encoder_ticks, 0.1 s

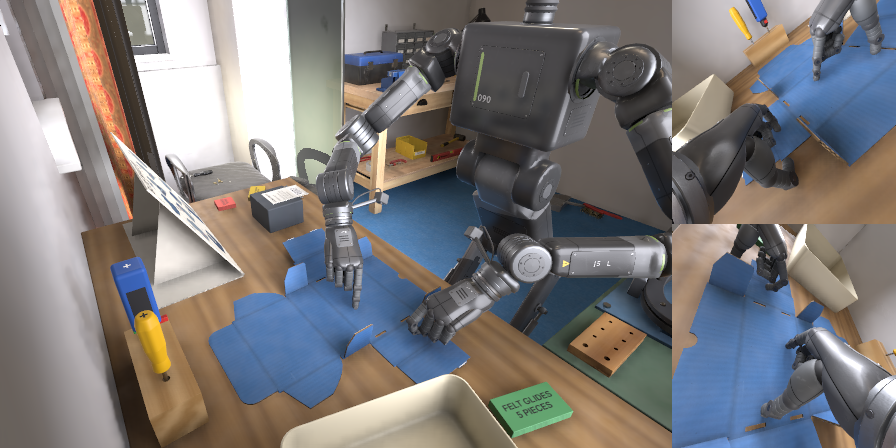R joints 48 17 -61 73 62 -54 -24, 505 10 14, 2 1 -100, 42 91 1, 69, tips 17 -12 122, 15 101 125, 6 44 74, -10 40 66, -21 39 60. L joints 17 46 -41 105 30 -43 34, 448 196 2, 8 -19 -98, -96 24 -13, 29, tips 16 -17 107, 16 -78 108, 6 -43 74, -10 -41 66, -21 -39 60. Torso joints 371. Base. Camera 897 515 553, -49 -70 -51, -82 58 0
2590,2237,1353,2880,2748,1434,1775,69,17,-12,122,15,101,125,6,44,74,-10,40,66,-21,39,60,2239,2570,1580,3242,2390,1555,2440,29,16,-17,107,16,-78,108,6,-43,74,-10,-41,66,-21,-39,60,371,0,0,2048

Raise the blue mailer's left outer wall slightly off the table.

2577,2234,1346,2862,2750,1444,1760,55,19,-8,123,19,91,127,6,43,74,-10,40,67,-21,39,60,2255,2562,1571,3212,2411,1567,2422,29,15,-17,107,16,-78,107,6,-43,74,-10,-41,66,-21,-39,59,370,0,0,2048
